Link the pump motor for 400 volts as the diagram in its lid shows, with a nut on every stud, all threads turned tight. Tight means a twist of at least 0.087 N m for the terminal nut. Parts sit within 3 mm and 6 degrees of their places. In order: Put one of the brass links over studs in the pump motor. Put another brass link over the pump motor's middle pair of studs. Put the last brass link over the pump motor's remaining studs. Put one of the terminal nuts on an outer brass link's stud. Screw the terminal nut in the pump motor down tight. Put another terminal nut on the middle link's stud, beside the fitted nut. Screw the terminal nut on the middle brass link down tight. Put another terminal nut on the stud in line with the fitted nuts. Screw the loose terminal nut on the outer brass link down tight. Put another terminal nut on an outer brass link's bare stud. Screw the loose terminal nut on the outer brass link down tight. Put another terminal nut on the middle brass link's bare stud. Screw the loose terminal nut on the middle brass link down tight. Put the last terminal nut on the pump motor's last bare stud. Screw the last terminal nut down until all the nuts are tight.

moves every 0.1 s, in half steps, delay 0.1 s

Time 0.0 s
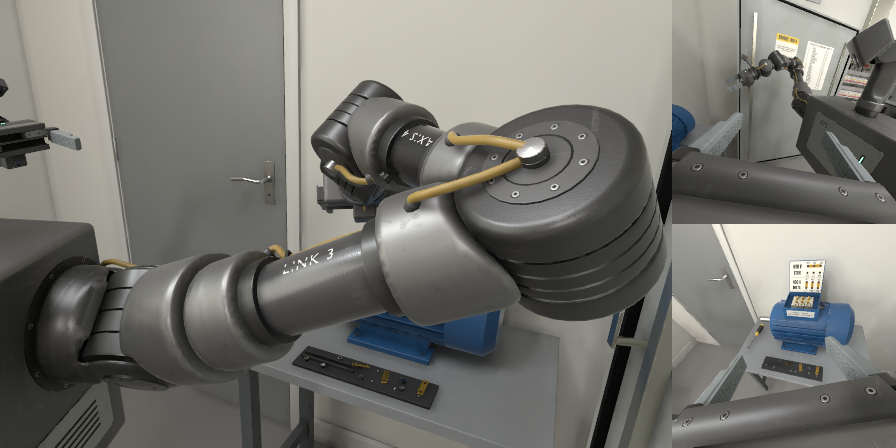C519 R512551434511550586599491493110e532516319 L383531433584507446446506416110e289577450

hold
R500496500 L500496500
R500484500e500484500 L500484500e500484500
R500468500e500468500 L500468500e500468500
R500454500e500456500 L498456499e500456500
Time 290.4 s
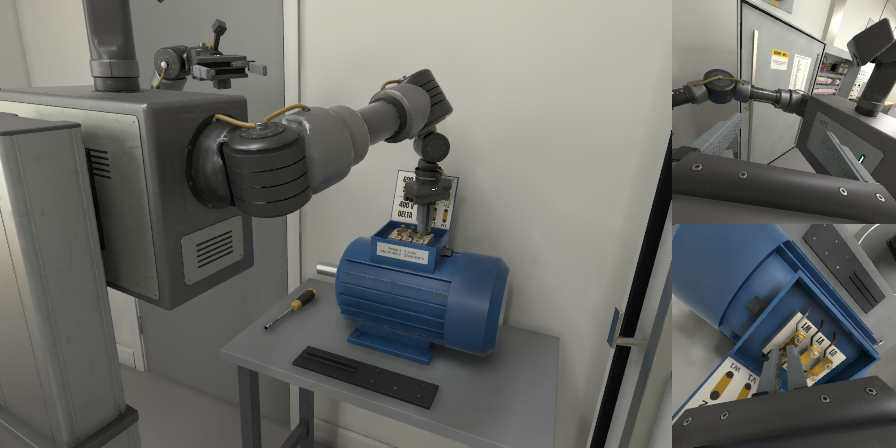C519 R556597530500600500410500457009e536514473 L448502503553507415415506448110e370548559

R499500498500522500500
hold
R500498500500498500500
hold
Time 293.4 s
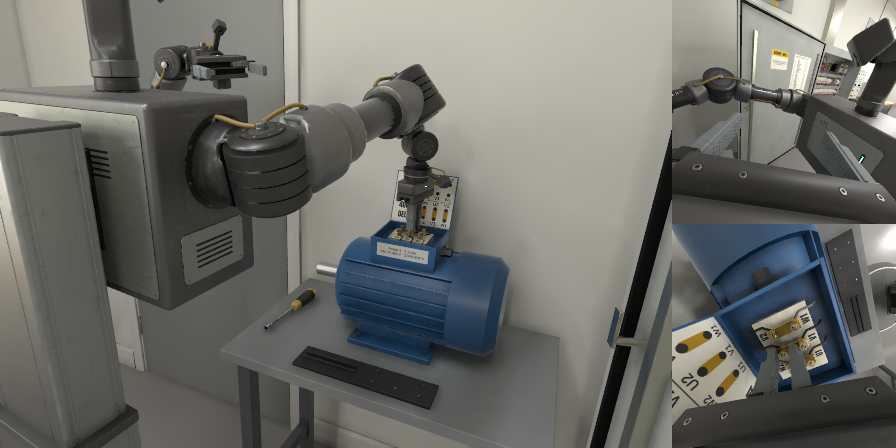C519 R550597533500600500440500420015e533512474 L447502503553507415415506448110e370548559

hold
hold
R500500500500502500485
hold
hold
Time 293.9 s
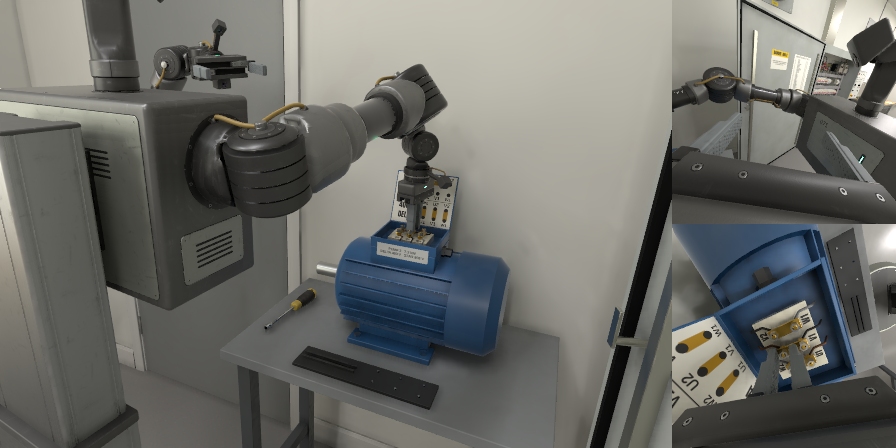C519 R550597533500600501439500421014e534512474 L448502503553507415415506448110e370548559

hold
hold
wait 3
R499500498500520500500
R499500498500540500500
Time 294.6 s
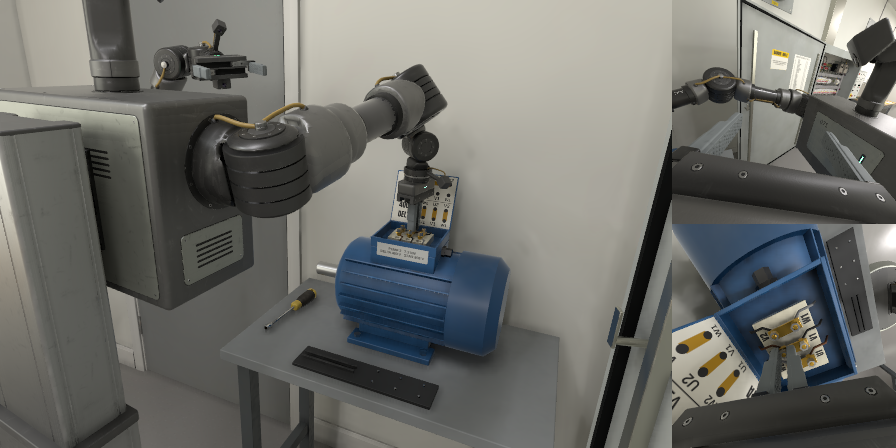C519 R550597533500600501435501424009e534512474 L448502503553507415415506448110e370548559

R499500498500544500500
R499500498500536500500
R499500498498522501500
R499500498498510501500
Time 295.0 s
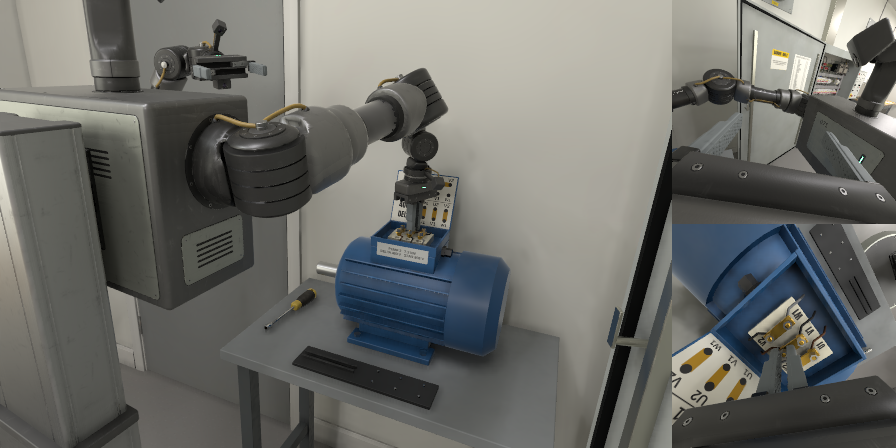C519 R550597533500600501419501441009e534514474 L448502503553507415415506448110e370548559

R500498500501496498500
hold
R500498500502498501500
hold
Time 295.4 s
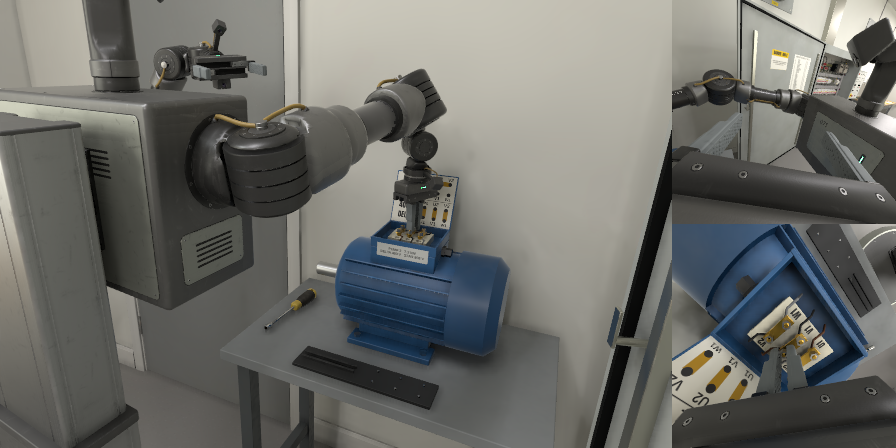C519 R550597533501600501420501440009e534513474 L448502503553507415415506448110e370548559

hold
R501498498500500500510
R501498498500500500506
hold
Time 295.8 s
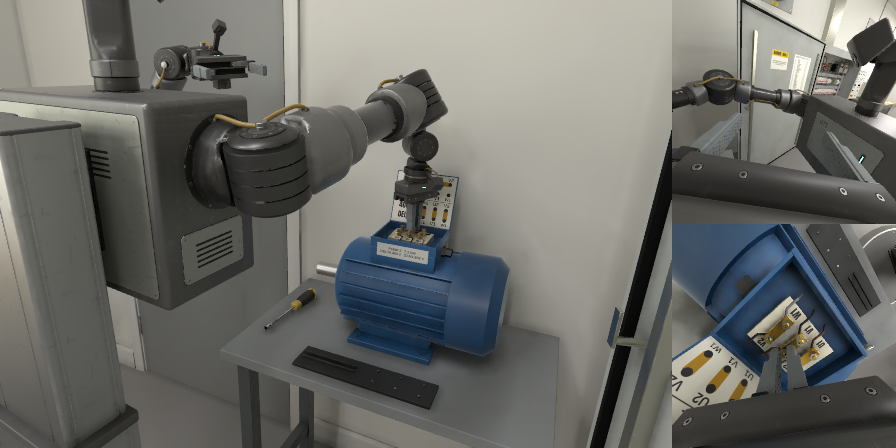C519 R550597533500600501420501440019e534513474 L448502503553507415415506448110e370548559

hold
R500498500
R500488500500498500500
R496480501500494500500
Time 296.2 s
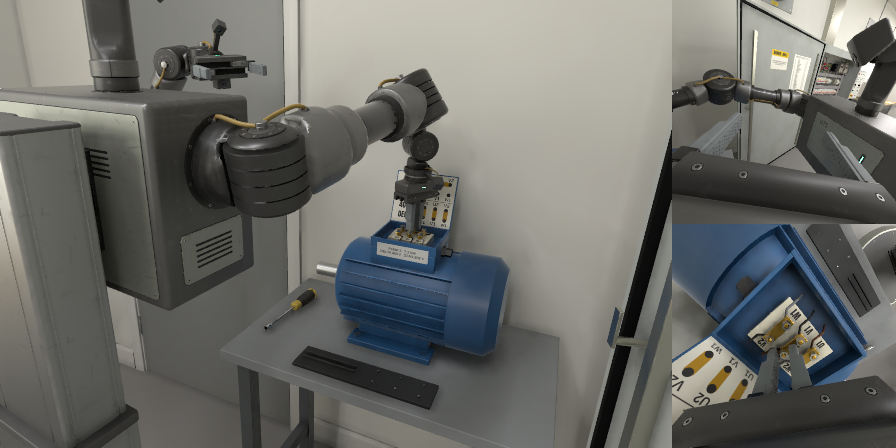C519 R550597533500600501420501440015e534513474 L448502503553507415415506448110e370548559

R488478505500494500500
R480486507500494500500
R474492512498494499500
R476502512498494499500
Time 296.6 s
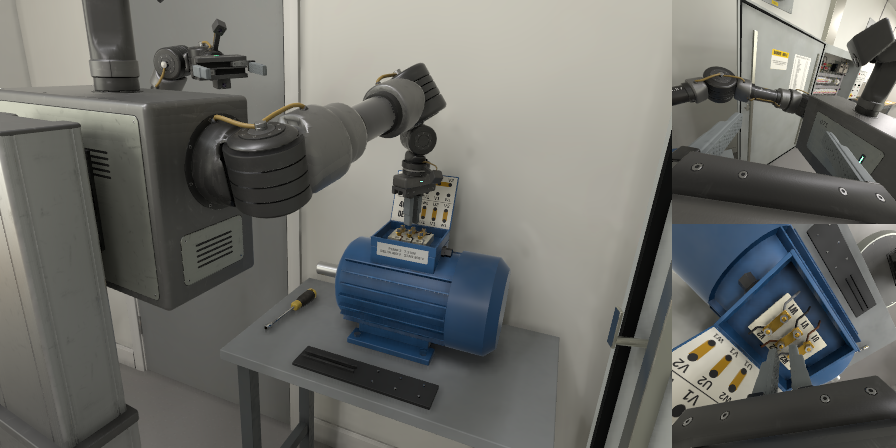C519 R546593535500600501423501436015e532511475 L448502503553507415415506448110e370548559

R481510509500494500500
R488516505500494500500
R496518501499494502500
R498516499
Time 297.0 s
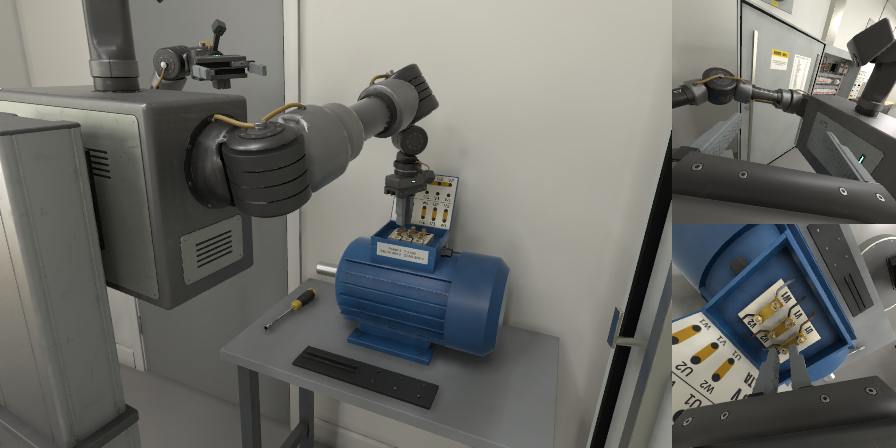C519 R543595536500600500426500433015e530512477 L448502503553507415415506448110e370548559

R500510500500498500500
R500504500
hold
hold
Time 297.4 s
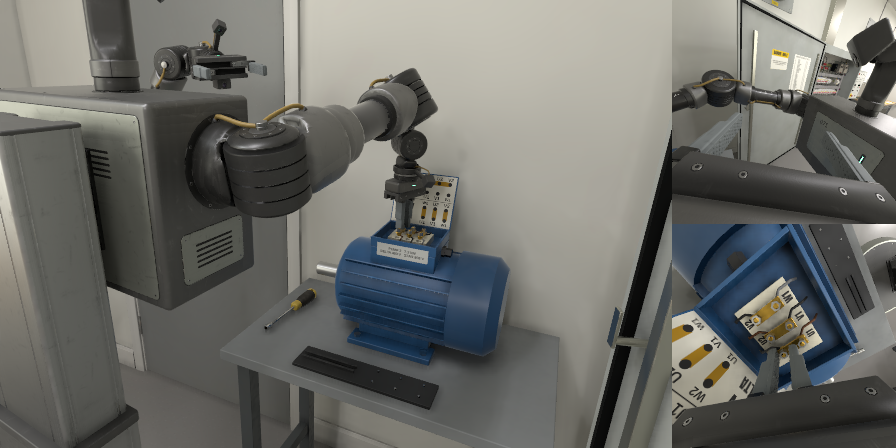C519 R543597536500600500427500432015e530513477 L448502503553507415415506448110e370548559

R500500500500500500485
hold
R500500500
hold
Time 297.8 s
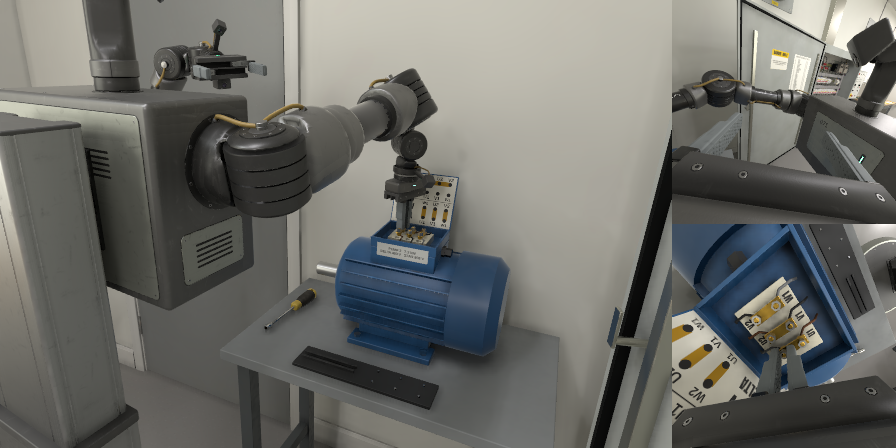C519 R544597536500600500427500432009e530513477 L448502503553507415415506448110e370548559

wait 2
R498500499500520500500
R498500499500540500500
R498500499500544500500
R501500498500536500500
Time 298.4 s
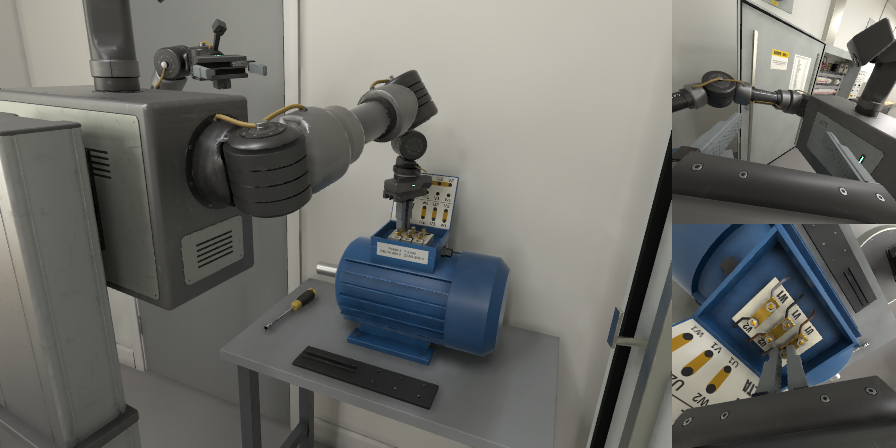C519 R543597536500600500416500446009e530515477 L448502503553507415415506448110e370548559

R501500498500522500500
hold
R500500500500494500500
hold
